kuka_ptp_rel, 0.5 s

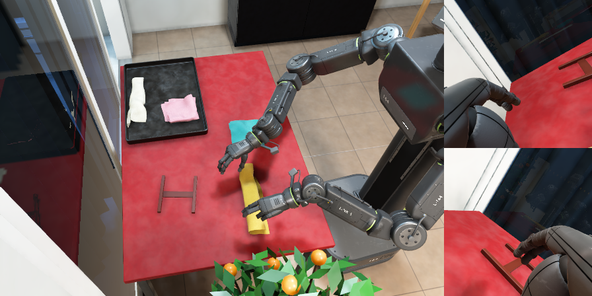R joints 53 27 -70 84 8 -42 71, 659 -51 96, 38 25 -89, 90 10 42, 63, tips 13 2 105, 20 78 106, 5 77 106, -8 34 56, -18 33 50. L joints 31 26 -38 98 6 -59 53, 624 127 105, 35 -17 -92, -94 -10 -33, 80, tips 13 7 104, 20 -85 106, 5 -87 105, -8 -34 56, -18 -33 50. Torso joints 702. Base. Camera 879 601 1161, -16 -57 -81, -96 26 1

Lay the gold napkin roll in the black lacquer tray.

R: PTP_REL {A1 0.45, A2 -3.57, A3 0.52, A4 2.98, A5 9.59, A6 -17.02, A7 1.12}
R: GRIP(80.1)
R: SET_thumb({thumb_x 0.0, thumb_y -2.6, thumb_z -0.5})
R: SET_index({index_x 0.1, index_y 3.7, index_z 0.2})
R: SET_middle({middle_x 0.0, middle_y 2.6, middle_z 0.5})
L: PTP_REL {A1 4.34, A2 1.08, A3 -1.86, A4 -5.73, A5 16.81, A6 -1.57, A7 -10.29}
L: GRIP(80.6)
